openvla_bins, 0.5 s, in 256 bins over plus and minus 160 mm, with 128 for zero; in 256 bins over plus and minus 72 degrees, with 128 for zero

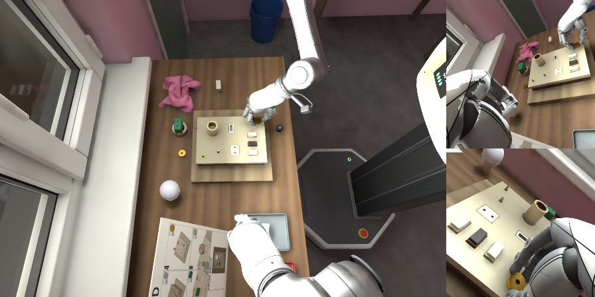R 119 -97 883, 3 37 93, -99 11 -1, 18, tips 16 34 134, 26 68 135, 7 67 135, -11 44 69. L 62 196 548, 3 38 93, 51 79 -34, 73, tips 9 10 133, 16 -111 135, 7 -47 80, -11 -43 71. Base. Camera 871, -3 -37 -93

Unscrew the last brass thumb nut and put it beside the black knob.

127 128 128 126 95 45 4 128 131 128 128 126 128 128 128 128 128 128 124 128 128 128 128 128 128 178 128 128 128 128 128 128 128 128 128 128 128 128 128 128 128
